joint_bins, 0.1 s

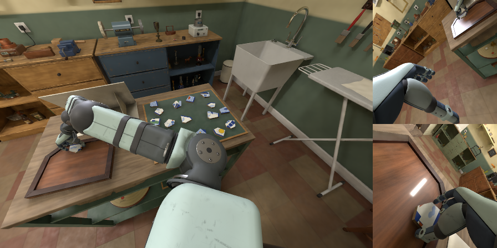R joints 106 -2 -37 51 -53 -6 1, 675 -218 27, 1 0 -100, 85 53 1, 42, tips 12 2 104, 13 77 106, 6 37 61, -8 34 54. L joints 169 71 47 99 80 -29 -88, 424 377 274, 1 0 -100, -87 50 -1, 81, tips 13 10 103, 18 -89 104, 3 -90 105, -11 -90 102. Torso joints 678. Base. Head -75 50. Camera 73 -73 567, 17 -62 -77, -96 -26 0

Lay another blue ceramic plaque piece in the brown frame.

129 128 128 128 128 128 128 133 128 128 128 128 128 128 128 128 128 128 128 128 128 128 128 128 128 128 128 255 128 128 128 128 128 128 128 128 128 128 128 128 128 128 128 128 128 128
